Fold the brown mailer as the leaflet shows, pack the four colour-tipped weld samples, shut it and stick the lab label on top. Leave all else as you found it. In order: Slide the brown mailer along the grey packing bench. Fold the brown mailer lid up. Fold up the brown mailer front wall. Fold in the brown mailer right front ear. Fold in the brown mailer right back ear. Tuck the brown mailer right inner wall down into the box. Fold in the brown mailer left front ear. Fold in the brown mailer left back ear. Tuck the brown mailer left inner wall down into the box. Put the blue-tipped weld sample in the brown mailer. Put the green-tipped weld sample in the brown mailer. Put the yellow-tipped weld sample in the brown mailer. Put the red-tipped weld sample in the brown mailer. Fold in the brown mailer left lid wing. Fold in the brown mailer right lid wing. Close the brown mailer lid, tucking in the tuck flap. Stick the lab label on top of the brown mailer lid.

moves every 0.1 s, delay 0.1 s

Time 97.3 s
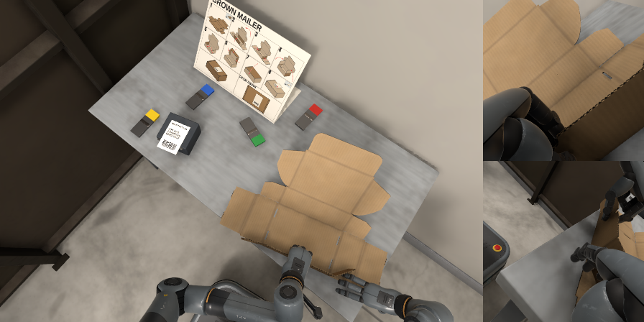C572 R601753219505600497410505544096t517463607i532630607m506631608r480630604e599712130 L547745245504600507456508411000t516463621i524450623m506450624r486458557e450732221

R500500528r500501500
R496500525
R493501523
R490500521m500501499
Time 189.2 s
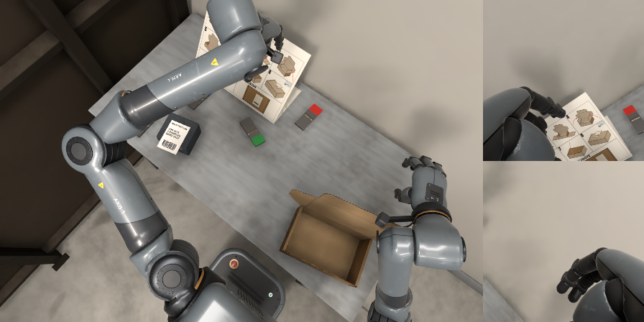C572 R601667292515593533538464585052t517513623i527580624m506581625r484581621e595707208 L514642358497600496445495417070t517512622i529396624m506456575r487460567e429632301

L486504514500486500500t500489502i499508501
L480514519500483500500t500492501
L476525522500482500500t500496500i500503500
L475532522500482500500t500501500i500499500
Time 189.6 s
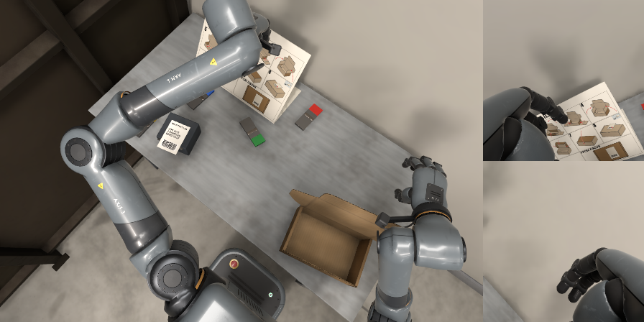C572 R601667291515593533538464585052t517513623i527580624m506581625r484581621e595707208 L506648366498600495466495406055t517502624i528405625m506456575r487460567e427633300

L474536522500482500500t500492501i499509501m500500499r500500499
L475538521500483500500t500499500i500500499m500501500r500499500
L475539520500483500500t500496500i500503500m500501500
L475541520501484500500t501481500i499518500m500500498r500500498
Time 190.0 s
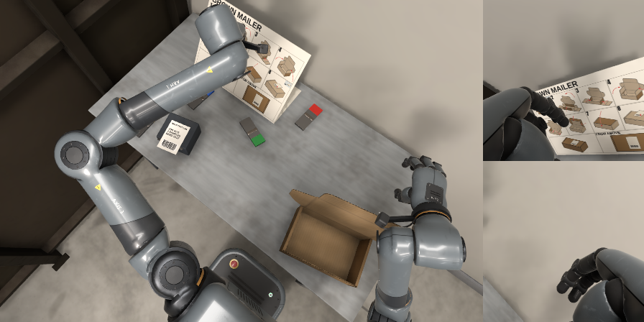C572 R601667291515593533538464585052t517513623i527580624m506581625r484581621e595707208 L495664376500600494491494401050t517499624i528408625m506457575r487459566e423636299

L475541519501484500500t500501500i500502500m500499500r500501500
L476542518500484500500t500506499i501494499
L477541518500484500500i501489499
L478542518500483501500
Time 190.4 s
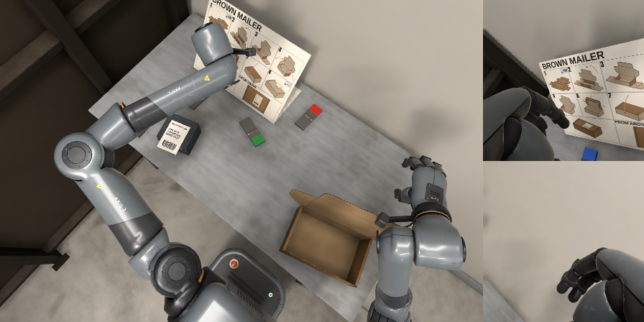C572 R601667291515593533538464585052t517513623i527580624m506581625r484581621e595707208 L485682384501600495516494401050t517498624i528409625m506456575r487460566e422640299

L478543517500483501500
L478543516501484500500e505506506
L478544515501484500500
L480544515501483500500
